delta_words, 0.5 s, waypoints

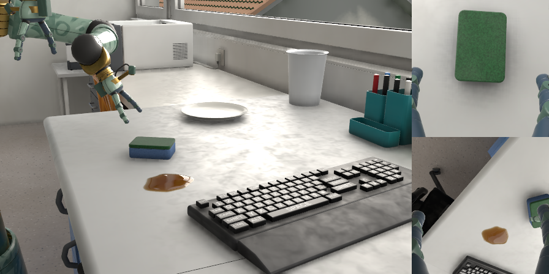R -327 111 910, 0 100 0, 39 0 92, 83, tips 0 -50 96, 0 49 97. L -166 262 1020, 55 83 -9, -16 0 -99, 83, tips 0 50 96, 0 -49 97. Camera 1126, 0 30 96, 100 0 0

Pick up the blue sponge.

R right 0 tipaway 0 L right 1 down 7 near 6 tipright 1
